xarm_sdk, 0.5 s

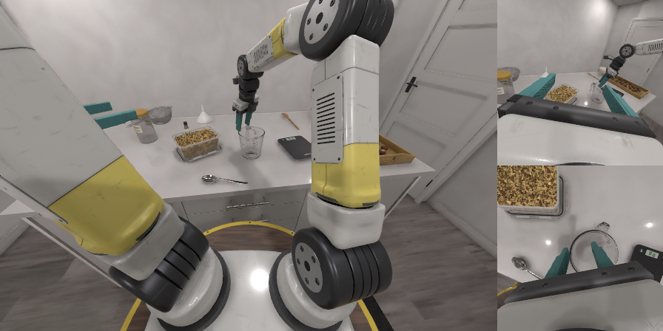R 679 36 183, 29 13 -95, 75 -65 14, 50. L 413 378 346, 88 -46 -9, -47 -88 -3, 110. Camera -50 2 515, 79 1 -62, 1 -100 0
right.set_servo_cartesian([678.7, 36.2, 183.0, 171.6, -16.7, 51.5])
right.set_gripper_position(390)
left.set_servo_cartesian([412.8, 378.2, 345.9, -161.4, -84.7, -46.3])
left.set_gripper_position(850)

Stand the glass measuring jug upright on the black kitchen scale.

right.set_servo_cartesian([641.7, 30.0, 177.9, 171.6, -16.6, 48.1])
left.set_servo_cartesian([412.6, 378.2, 346.0, -160.6, -84.7, -47.1])
